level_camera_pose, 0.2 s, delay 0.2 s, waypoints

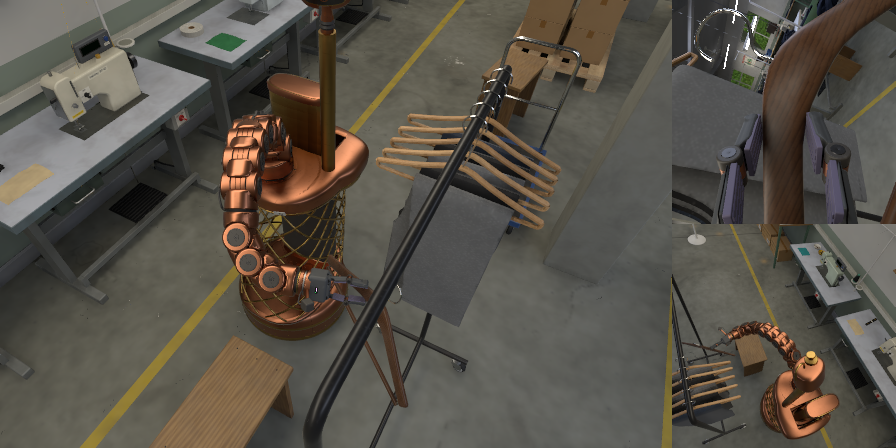R 69 965 616, 99 3 -17, -10 90 -43, 37. Camera 2095, 0 75 66, 100 -1 0
R517741404599503483490590457037

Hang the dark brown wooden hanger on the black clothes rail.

R533720404598484493512590458000
